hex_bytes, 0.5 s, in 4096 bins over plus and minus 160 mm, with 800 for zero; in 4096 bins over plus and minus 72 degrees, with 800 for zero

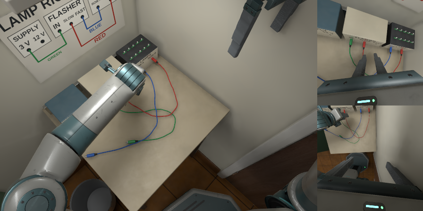R 227 373 361, 0 100 0, 83 0 56, 128. L -111 716 425, -14 90 42, 46 -32 83, 30. Base. Camera 813, 1 90 44, 100 -1 0

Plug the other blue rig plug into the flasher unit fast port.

8008008008008008000008A41297079CC889619C47800800800
